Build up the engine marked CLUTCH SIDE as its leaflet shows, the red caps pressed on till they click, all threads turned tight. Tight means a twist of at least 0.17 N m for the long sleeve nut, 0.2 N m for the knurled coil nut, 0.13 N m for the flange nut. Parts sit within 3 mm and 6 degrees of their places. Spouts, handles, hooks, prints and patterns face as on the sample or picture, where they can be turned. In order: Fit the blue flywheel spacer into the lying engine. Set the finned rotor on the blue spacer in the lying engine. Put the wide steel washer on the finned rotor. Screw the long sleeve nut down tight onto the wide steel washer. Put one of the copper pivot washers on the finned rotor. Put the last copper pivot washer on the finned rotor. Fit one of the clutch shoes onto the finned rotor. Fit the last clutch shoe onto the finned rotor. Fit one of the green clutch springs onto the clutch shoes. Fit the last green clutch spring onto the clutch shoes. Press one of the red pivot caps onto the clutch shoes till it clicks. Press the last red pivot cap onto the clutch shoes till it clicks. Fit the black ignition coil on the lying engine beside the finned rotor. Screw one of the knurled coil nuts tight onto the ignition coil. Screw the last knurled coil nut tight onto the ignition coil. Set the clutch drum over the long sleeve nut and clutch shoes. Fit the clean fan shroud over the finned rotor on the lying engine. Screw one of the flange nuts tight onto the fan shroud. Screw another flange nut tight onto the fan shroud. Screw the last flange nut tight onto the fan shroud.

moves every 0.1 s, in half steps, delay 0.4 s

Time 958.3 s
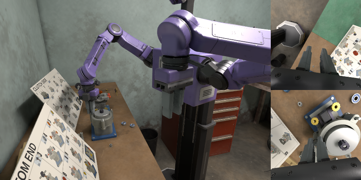C521 R440610450501600500595499468011e466508513 L528561354500600500420500440026e610524353

R493500496501636503500
R492500497501636503500
R492500497501636503500e542482448
R492500497501636503500
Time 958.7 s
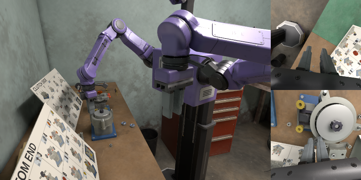C521 R440610449501600500540500408011e473502505 L528561354500600500420500440026e610524353

R494500498502634501500
R493500500502634501500
R493500500502636501500
R493500500501630503500
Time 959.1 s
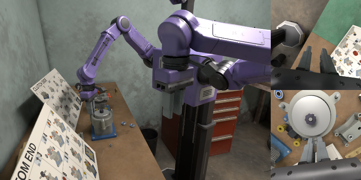C521 R440610449501600500459500409011e480499497 L528561354500600500420500440026e610524353

R494500501501598503500
R494500501501558503500
R494500501502526501500
hold
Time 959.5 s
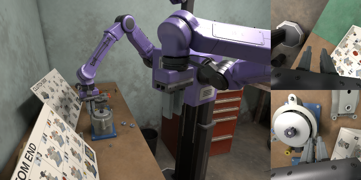C521 R440610449501600500405501467011e487498488 L528561354500600500420500440026e610524353

hold
hold
R494500501501498503510
R494500501501498503506
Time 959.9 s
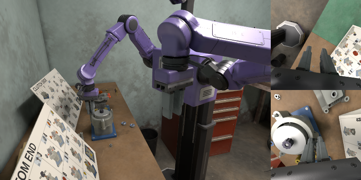C521 R440610449501600500400501494011e490498485 L528561354500600500420500440026e610524353

hold
hold
R502502501500492500500
R502502501501460498500e484500518
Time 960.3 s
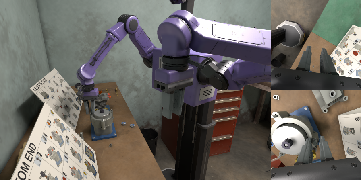C521 R439610449500600500400500494018e490498485 L528561354500600500420500440026e610524353

R500502500501424498500
R500500500500398500500
R500500500500388500500
R499498502500386500500
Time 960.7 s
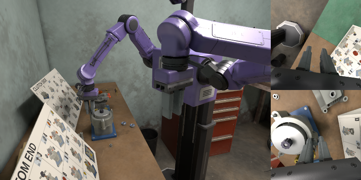C521 R439610449500600500401500487017e490498485 L528561354500600500420500440026e610524353

R499500502500392500500
R497500501500426500500
R500500500498462499500
hold
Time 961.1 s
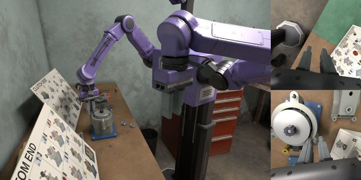C521 R440610449500600500423500436017e486498490 L528561354500600500420500440026e610524353

hold
hold
R500500500500502500483
hold
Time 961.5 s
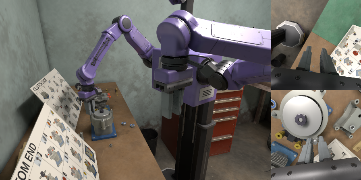C521 R439610449500600500456500410017e481499495 L528561354500600500420500440026e610524353

hold
hold
hold
hold
R499500497500536500500e508498491
